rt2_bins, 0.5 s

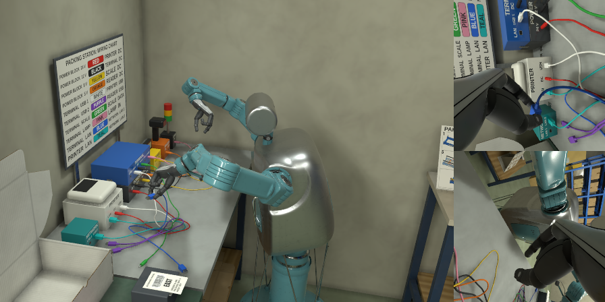R 427 -325 214, 20 54 -82, -94 35 0, 15, tips 15 26 124, 15 68 125, 6 44 74. L 565 196 152, 45 54 -71, -77 64 0, 5, tips 15 -32 124, 16 -59 126, 7 -45 63. Base. Camera 304 1677 974, 0 -92 -40, -100 -2 4

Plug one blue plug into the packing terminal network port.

0 128 128 128 128 128 128 215 128 128 128 128 128 128 128 128 128 146 69 128 127 128 55 255 128 125 127 129 131 127 128 128 128 128 128 128
